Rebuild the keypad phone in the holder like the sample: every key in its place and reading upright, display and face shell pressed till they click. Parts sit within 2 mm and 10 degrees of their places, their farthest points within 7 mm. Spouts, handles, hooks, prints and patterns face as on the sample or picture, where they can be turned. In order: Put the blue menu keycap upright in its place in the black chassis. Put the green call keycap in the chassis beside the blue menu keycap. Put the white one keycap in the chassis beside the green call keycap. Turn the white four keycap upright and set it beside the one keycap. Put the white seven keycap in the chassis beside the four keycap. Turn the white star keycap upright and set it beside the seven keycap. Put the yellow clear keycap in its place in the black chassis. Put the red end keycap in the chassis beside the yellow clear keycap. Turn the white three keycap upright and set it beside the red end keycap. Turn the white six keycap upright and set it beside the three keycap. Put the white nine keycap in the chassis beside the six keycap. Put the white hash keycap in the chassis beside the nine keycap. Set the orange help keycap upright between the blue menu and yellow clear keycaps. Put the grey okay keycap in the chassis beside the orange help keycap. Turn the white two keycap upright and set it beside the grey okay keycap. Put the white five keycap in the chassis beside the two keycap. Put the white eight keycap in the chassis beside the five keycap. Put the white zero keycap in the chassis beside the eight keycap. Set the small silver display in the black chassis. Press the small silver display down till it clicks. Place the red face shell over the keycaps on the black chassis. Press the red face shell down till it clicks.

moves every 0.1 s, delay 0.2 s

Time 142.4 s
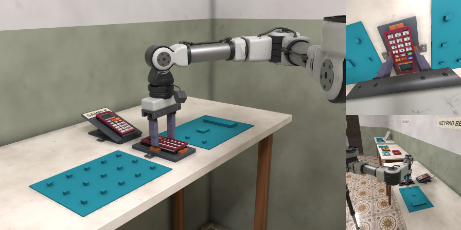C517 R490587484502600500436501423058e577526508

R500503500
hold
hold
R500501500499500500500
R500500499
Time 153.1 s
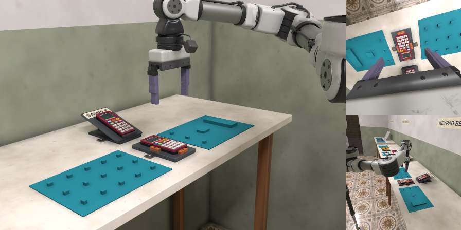C517 R496555479499600500436500423110e582510506

hold
hold
hold
hold
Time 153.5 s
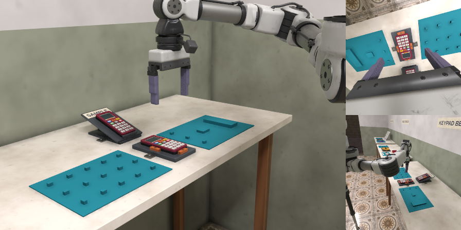C517 R495555479499600500436500423110e582510506

hold
hold
hold
hold
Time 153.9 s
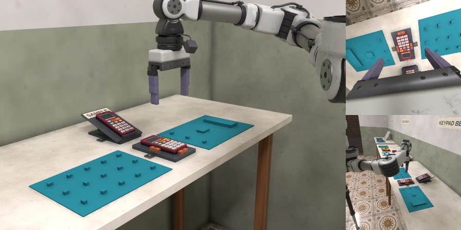C517 R495555479499600500436500423110e582510506

done
